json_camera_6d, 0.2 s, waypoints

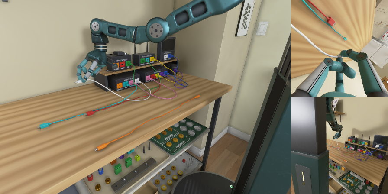R -272 -75 707, -45 87 -20, -44 -42 -80, 20, tips 0 29 105, 11 6 151, -12 7 151. Base. Camera 370, 1 -91 -42
{"arm": {"position": [-0.272, -0.075, 0.707], "rotation": [0.777, 0.268, -0.570, -0.441, -0.415, -0.796], "gripper": 0.020, "thumb": [0.000, 0.029, 0.105], "index": [0.011, 0.006, 0.151], "middle": [-0.012, 0.007, 0.151]}, "base": [0.000, 0.000, 0.000]}

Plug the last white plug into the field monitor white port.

{"arm": {"position": [-0.272, -0.118, 0.688], "rotation": [0.772, 0.273, -0.574, -0.441, -0.419, -0.793], "gripper": 0.006, "thumb": [0.000, 0.029, 0.106], "index": [-0.001, 0.000, 0.143], "middle": [0.000, -0.001, 0.143]}, "base": [0.000, 0.000, 0.001]}
